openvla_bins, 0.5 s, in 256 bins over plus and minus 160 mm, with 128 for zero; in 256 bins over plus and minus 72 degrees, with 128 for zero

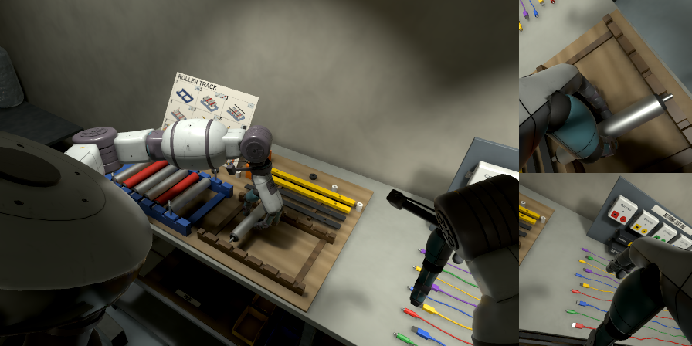R 314 176 595, -6 81 59, 72 -38 59, 119, tips 21 -14 152, 30 130 154, 6 130 155. L -17 138 1028, -39 60 70, -75 -64 13, 28, tips 21 -32 153, 30 -80 155, 6 -81 154. Base. Camera 795, 6 -81 -59

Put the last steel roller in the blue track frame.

128 128 128 128 128 128 255 128 128 128 128 128 128 128 128 128 56 87 147 128 128 128 27 128 128 128 128 128 128 128 128 128 128 128 128
